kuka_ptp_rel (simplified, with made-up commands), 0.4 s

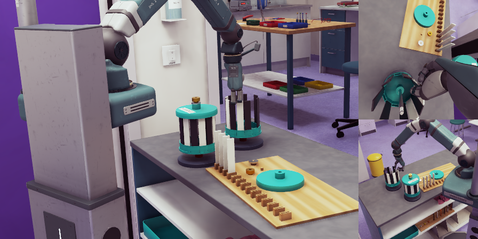R joints -1 49 84 47 153, 662 8 195, 54 28 -80, -71 -37 -60, 6, tips 15 38 124, 21 57 98, 4 60 103. Torso joints 767. Base. Camera -900 -1119 628, 71 65 -25, 66 -75 -6

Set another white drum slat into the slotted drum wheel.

PTP_REL {A1 6.88, A2 -7.92, A3 10.96, A4 -3.17, A5 -15.72}
GRIP(6.2)
